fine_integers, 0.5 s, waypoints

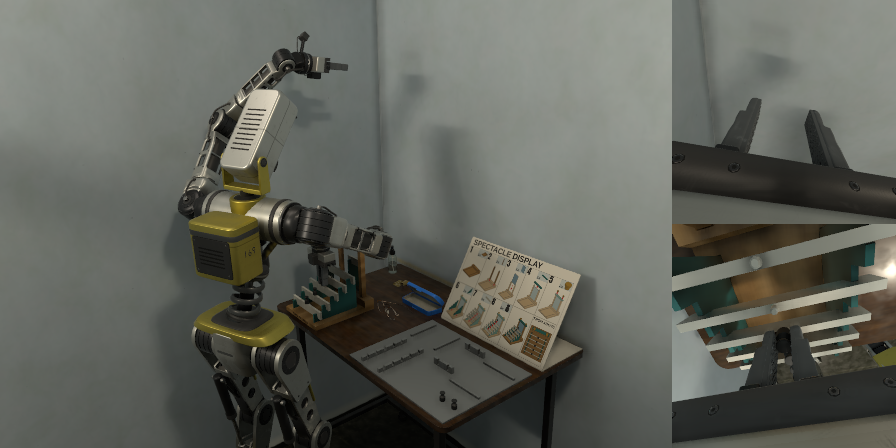R 399 18 123, -1 0 -100, -38 -92 0, 15. L 539 -8 848, 90 -39 -17, -39 -92 0, 48. Base. Camera -1162 -1115 1018, 78 53 -33, 55 -84 -6
39862,1822,12308,-30808,6130,88,1501,53864,-820,84816,21798,-4482,18299,4836,0,0,0

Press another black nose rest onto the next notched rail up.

39862,1825,12560,-30783,6159,124,2801,53845,-800,84821,21799,-4483,18302,4836,-43,1,-5
